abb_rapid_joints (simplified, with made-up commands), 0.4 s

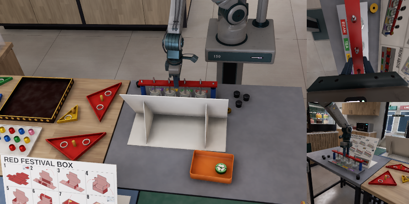R joints 63 33 41 113 -30 45 -96, 457 -233 116, 0 1 -100, 100 2 0, 32. Torso joints 529. Base. Camera 1677 3 1202, -69 -20 -69, -19 98 -10
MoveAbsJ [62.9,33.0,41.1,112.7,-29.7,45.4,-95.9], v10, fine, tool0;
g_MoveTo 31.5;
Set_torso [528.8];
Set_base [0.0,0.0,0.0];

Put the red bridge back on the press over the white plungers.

MoveAbsJ [63.2,33.2,41.1,112.7,-29.6,45.5,-96.5], v10, fine, tool0;
g_MoveTo 0.3;
Set_base [-0.1,0.0,0.0];
